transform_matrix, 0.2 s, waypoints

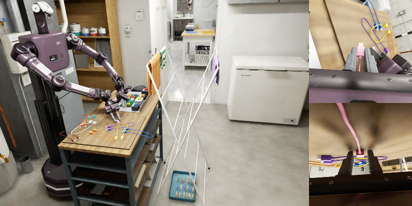R 605 32 26, 64 -34 -68, 46 89 -1, 29. L 596 160 77, 58 -63 -52, -21 -73 65, 15. Base. Camera 1522 -1137 848, -41 80 -43, 90 44 -4
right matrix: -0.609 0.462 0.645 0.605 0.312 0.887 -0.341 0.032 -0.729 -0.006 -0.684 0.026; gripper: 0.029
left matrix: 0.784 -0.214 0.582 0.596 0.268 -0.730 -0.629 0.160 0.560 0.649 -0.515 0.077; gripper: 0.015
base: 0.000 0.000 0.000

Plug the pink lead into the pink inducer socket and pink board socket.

right matrix: -0.610 0.459 0.646 0.605 0.311 0.888 -0.338 0.033 -0.729 -0.005 -0.685 0.027; gripper: 0.000
left matrix: 0.785 -0.213 0.582 0.595 0.268 -0.730 -0.629 0.160 0.559 0.649 -0.516 0.077; gripper: 0.000
